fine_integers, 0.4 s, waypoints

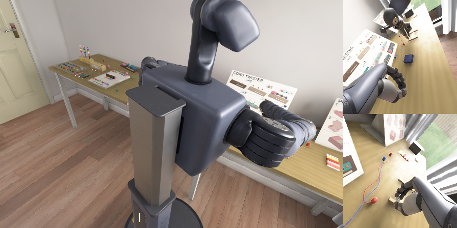R 659 -185 44, 0 0 -100, 28 -96 0, 10, tips 15 33 125, 24 58 125, 7 59 125, -10 41 63, -22 40 57. L 520 170 133, 1 0 -100, -70 71 -1, 19, tips 15 -30 125, 24 -63 125, 6 -64 126, -9 -41 62, -21 -39 57. Base. Camera -338 -271 723, 59 55 -59, 72 -69 8
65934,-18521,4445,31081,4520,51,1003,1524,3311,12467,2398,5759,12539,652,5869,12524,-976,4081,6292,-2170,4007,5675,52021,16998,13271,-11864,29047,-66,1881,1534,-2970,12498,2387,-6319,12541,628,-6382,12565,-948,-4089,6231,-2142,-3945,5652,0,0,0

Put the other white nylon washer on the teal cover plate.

60055,-17899,9568,29615,10604,-35,649,1534,3510,12394,2336,5605,12472,649,5813,12467,-987,4031,6373,-2147,4009,5662,52002,16983,13290,-11996,29027,-38,394,1506,-3309,12355,2349,-6159,12445,625,-6229,12518,-953,-4100,6224,-2127,-3942,5638,14,0,-5
